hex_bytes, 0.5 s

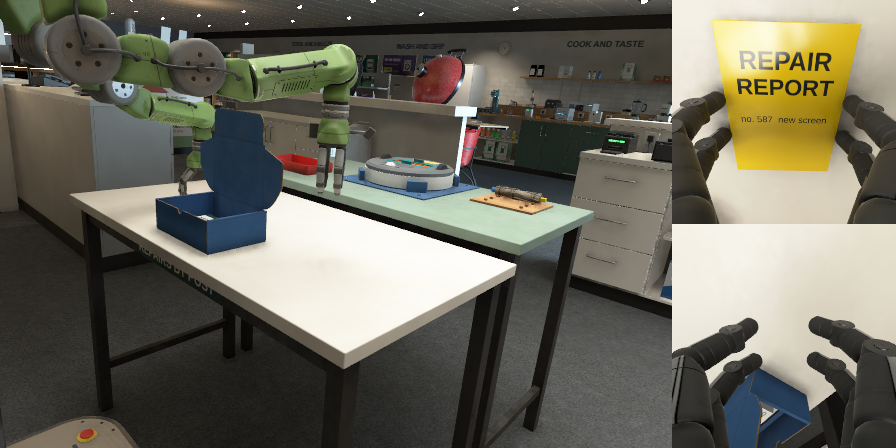R 2 217 1041, 0 100 -1, -8 -1 -100, 43, tips 18 -30 147, 18 29 146, -18 30 146, -18 -29 146. L -408 375 1497, 0 100 0, -89 0 -45, 101, tips 18 59 146, 18 -59 146, -18 -58 146, -18 59 146. Base. Camera 389, 2 28 96, 100 -7 0

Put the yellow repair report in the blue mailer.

802806800800800800A7B80080080080080080080080080080080080080380082D8008008005228007EB80C80083880A8008308058007C6805800800800
